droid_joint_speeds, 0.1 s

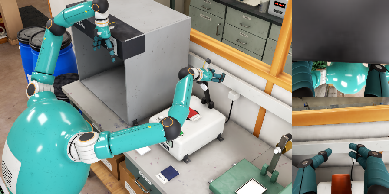R joints 113 62 -69 75 -131 51 -37, 798 -240 313, 94 1 -35, 0 -100 -1, 44, tips 0 -31 145, 12 30 147, -12 30 147. L joints 164 55 -89 77 -40 115 -24, 361 90 439, 0 0 -100, 0 -100 0, 126, tips 0 75 145, 12 -74 147, -12 -74 147. Torso joints 424. Camera -303 -1089 1191, 49 63 -60, 79 -61 -1

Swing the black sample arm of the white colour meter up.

[0.00, 0.06, 0.01, 0.13, -0.01, 0.06, 0.05, 0.65, 0.000, 0.000, 0.000, 0.000, 0.000, 0.000, 0.000, 0.000, 0.000, 0.00, 0.00, 0.00, 0.00, 0.00, 0.00, 0.00, 0.00, 0.000, 0.000, 0.000, 0.000, 0.000, 0.000, 0.000, 0.000, 0.000, 0.000]
